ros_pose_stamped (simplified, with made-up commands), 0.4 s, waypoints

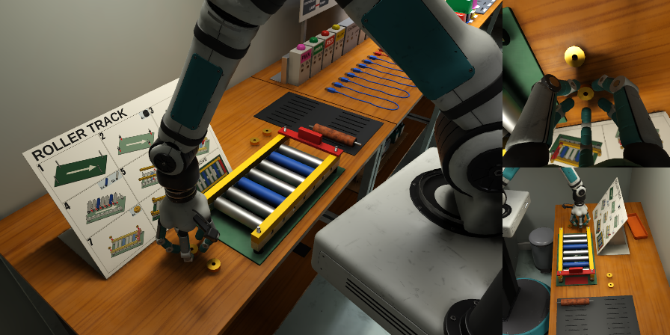R 447 266 28, 0 0 -100, 83 56 0, 42, tips 0 -29 147, 27 -9 147, 17 23 146, -17 24 146, -28 -9 147. Base. Camera -41 501 662, 60 -50 -63, -65 -76 -1
pose: {position: {x: 0.4468, y: 0.2656, z: 0.0283}, orientation: {x: -0.466, y: -0.885, z: -0.001, w: 0.002}}
gripper: {position: 0.0420}
thumb: {thumb_x: 0.0000, thumb_y: -0.0291, thumb_z: 0.1469}
index: {index_x: 0.0273, index_y: -0.0092, index_z: 0.1469}
middle: {middle_x: 0.0170, middle_y: 0.0232, middle_z: 0.1461}
ring: {ring_x: -0.0171, ring_y: 0.0236, ring_z: 0.1463}
little: {little_x: -0.0280, little_y: -0.0088, little_z: 0.1465}
base: {forward: 0.0000, left: 0.0000, turn_left: 0.000}

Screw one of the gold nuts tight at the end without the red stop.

pose: {position: {x: 0.4461, y: 0.2640, z: 0.0101}, orientation: {x: -0.466, y: -0.885, z: -0.001, w: 0.002}}
thumb: {thumb_x: 0.0000, thumb_y: -0.0287, thumb_z: 0.1472}
index: {index_x: 0.0271, index_y: -0.0092, index_z: 0.1470}
middle: {middle_x: 0.0170, middle_y: 0.0234, middle_z: 0.1461}
ring: {ring_x: -0.0171, ring_y: 0.0237, ring_z: 0.1462}
little: {little_x: -0.0281, little_y: -0.0087, little_z: 0.1465}
